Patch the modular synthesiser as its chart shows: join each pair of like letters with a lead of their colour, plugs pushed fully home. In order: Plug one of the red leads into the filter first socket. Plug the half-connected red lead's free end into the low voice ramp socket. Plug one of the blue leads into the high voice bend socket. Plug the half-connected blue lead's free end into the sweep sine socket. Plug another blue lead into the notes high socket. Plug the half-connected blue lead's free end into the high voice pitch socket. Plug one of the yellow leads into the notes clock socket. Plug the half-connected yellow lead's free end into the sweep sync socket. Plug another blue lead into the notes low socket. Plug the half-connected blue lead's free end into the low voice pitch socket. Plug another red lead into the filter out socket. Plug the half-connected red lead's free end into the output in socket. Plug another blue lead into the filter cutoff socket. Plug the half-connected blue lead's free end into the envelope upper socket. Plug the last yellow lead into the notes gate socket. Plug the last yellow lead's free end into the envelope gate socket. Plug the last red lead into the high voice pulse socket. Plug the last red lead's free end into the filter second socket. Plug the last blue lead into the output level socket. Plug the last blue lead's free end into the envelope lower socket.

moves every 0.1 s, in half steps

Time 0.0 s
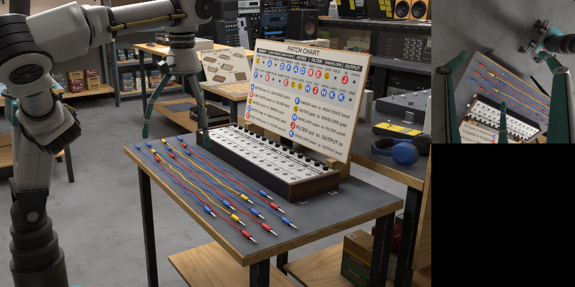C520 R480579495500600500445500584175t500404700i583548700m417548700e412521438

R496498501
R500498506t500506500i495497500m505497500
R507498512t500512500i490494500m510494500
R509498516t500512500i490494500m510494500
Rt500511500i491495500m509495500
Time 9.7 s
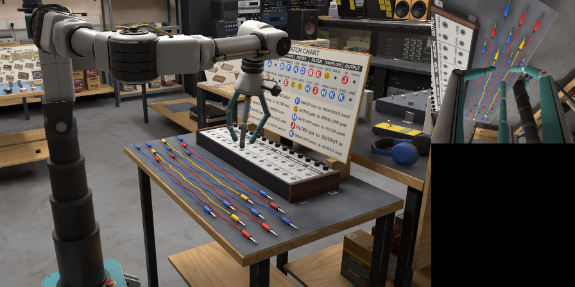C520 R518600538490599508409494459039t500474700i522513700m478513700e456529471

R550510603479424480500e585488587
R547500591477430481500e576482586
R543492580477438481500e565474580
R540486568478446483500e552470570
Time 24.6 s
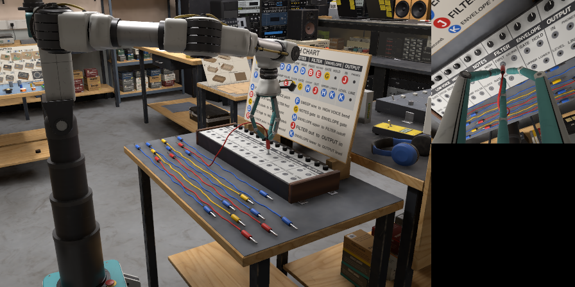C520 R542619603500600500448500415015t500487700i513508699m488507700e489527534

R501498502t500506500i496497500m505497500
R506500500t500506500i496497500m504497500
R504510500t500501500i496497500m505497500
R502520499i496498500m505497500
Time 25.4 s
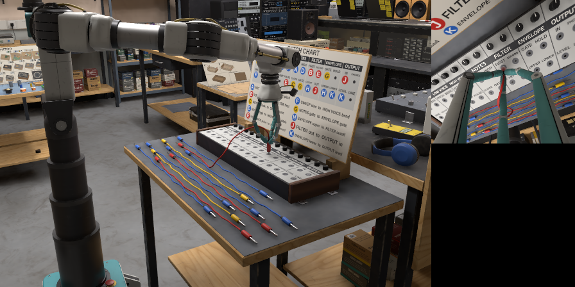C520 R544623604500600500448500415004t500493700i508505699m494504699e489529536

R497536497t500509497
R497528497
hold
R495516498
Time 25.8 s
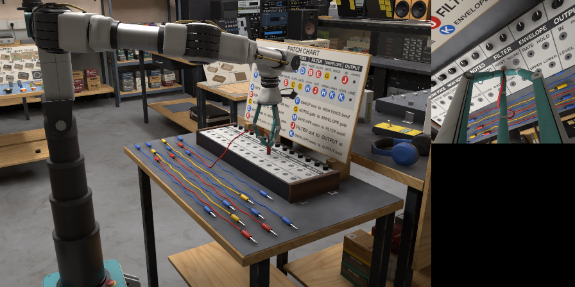C520 R544626604500600500448500415003t500493699i508505699m493504699e489531537

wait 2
R495510498t500506498i492495497m507495497
R495506498t500499499i499499499m500499499
R495500498t500491500i506503500m493503500
R495492498t500488501i508504501m491505501
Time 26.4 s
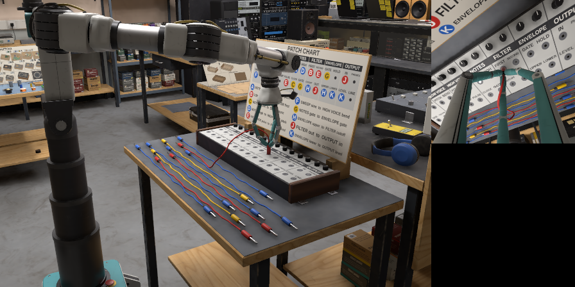C520 R544626604500600500448500415007t500491699i509505698m492504698e489531537

R496474500t500488501i508505501m490506501
R496452501t500495500m492505501
R493426503i501501500m498501500
R487404505t500501500
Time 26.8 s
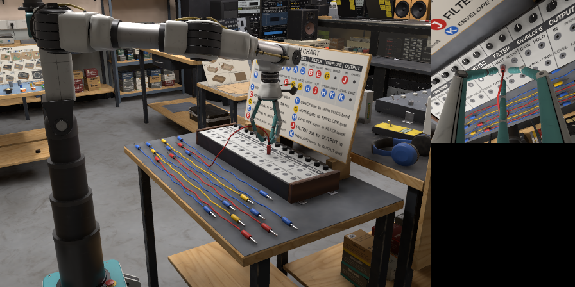C520 R544622603500600500448500415028t500480700i517510699m482511700e489528535

R468390513501498502500t500501500
R448388521503496501500m501499500
R422404531509486501500
R402426540515478500500
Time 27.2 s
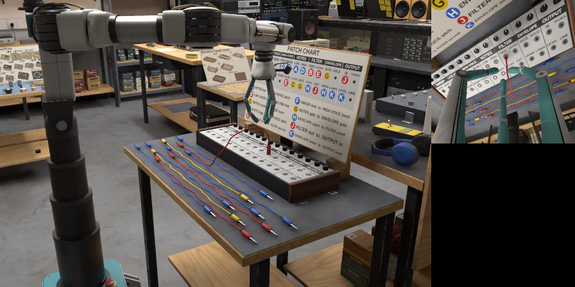C520 R537603607500600502450502413026t500481700i517510699m483509700e488519531

R387450546522470502500e489486440
R379468549527466502500
R377482552529462501500
R376492557530462501500
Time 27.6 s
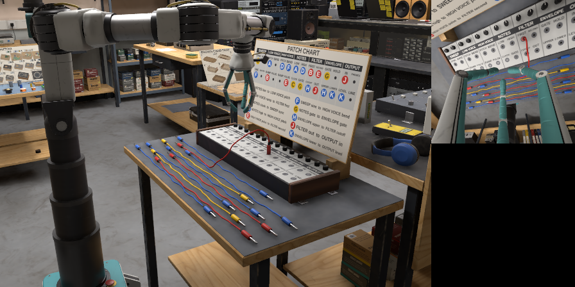C520 R518596615499599516467514407026t500481700i517510699m483509700e487518521

R380502559530462501500
R383508562529462501500
R386516565529462501500
R390522570529462501500
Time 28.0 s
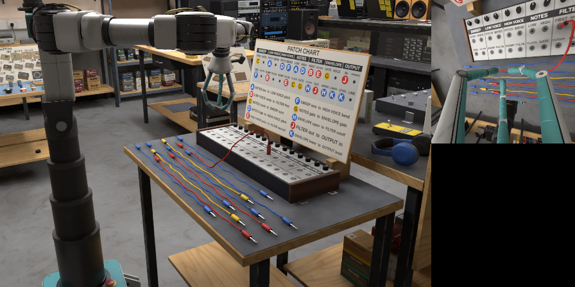C520 R498597626494595531488530405026t500481700i517510699m483509700e486523517

R394530575530462501500e499548503
R399536580530462501500e500552511
R406546583530462501500e501560523
R413554585530462501500
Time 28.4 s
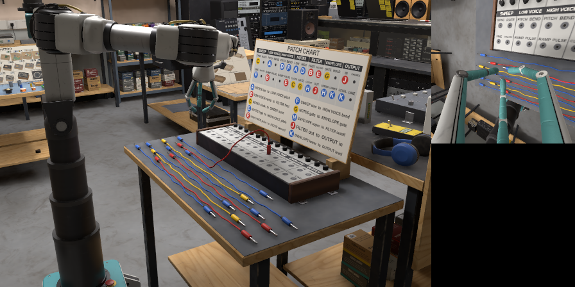C520 R481603640485588544509546411026t500481700i517510699m483509700e486531520

R422566585530462501500
R430574582530462501500
R441588578530464501500
R450600570530466499500
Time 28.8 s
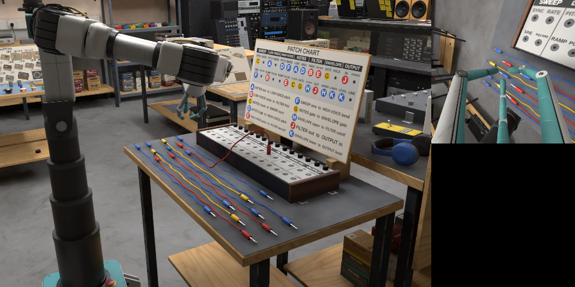C520 R468614655474580554527560424026t500481700i517510699m483509700e485545528

R460610557523472499500
R470612542517480500500
R481600527
R488582513
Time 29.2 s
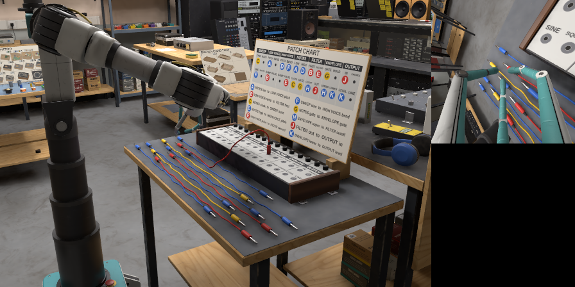C520 R463632663466574558536567436026t500481700i517510699m483509700e480561534

R494550507
hold
R496508501501500497500
hold
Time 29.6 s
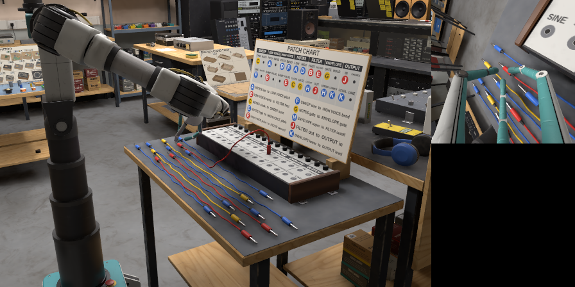C520 R462639664466573559537568436026t500481700i517510699m483509700e478565535

hold
hold
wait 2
R501498502
hold
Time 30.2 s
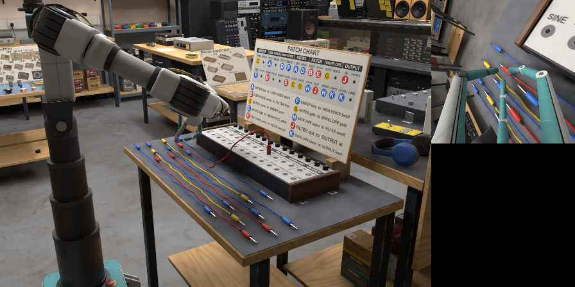C520 R462639664466573559537568437026t500481700i517510699m483509700e478565535

hold
hold
hold
R491516510
R487534516500498500500
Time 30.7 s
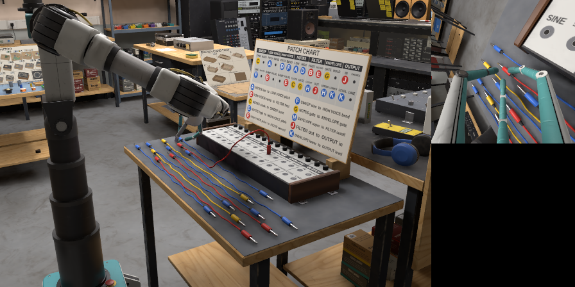C520 R463640664466573559537568437026t500481700i517510699m483509700e478566535

R485548517
R488548513500498500500
R492534507
hold
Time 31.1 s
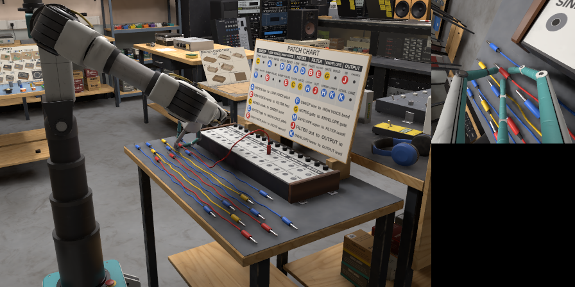C520 R461647667465573559538568437025t500481700i516509699m484508699e476570539

Rm500501500
Rt500503500i498501501m503501501
Rt500505500i496500501m504500501
Rt500505500i496500501m505500501
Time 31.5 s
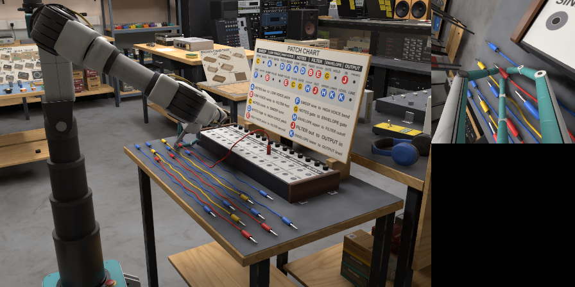C520 R461647667465573559538568437019t500484700i514506699m486506699e476571539

Rt500505500i496499500m505499500
Rt500505500i495499500m506499500
Rt500505500i500502500m501502500
Rt500503498i495499498m506499498
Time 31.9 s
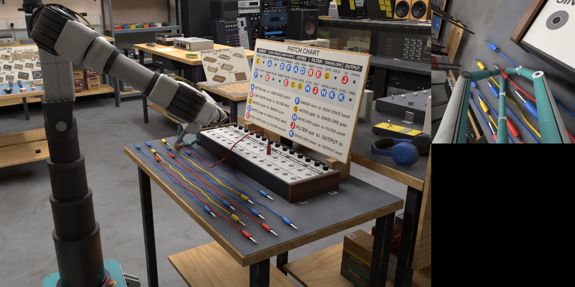C520 R461648667465573559538568437012t500488700i512505700m488504700e476571539

Rt500503498i494499498
Ri493498498m507498497
Ri494499499m506499498
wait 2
R498498501t500505498i492497497m509497497
R498494501t500506498i491497497
